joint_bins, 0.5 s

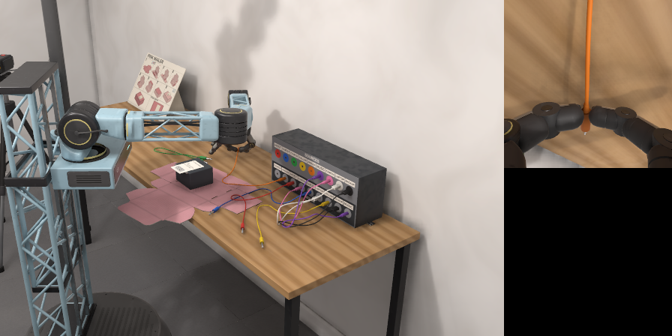R joints 0 92 83 93 -92 67 -80, 575 577 35, -2 27 -96, -99 12 5, 5, tips 0 -17 158, 30 115 165, 0 11 160, -30 115 164. Torso joints 540. Base. Camera 611 -1929 1112, 1 91 -42, 100 -1 0

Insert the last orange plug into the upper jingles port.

129 128 131 129 128 131 128 0 128 128 128 128 125 130 128 128 128 128 126 128 132 128 128 128
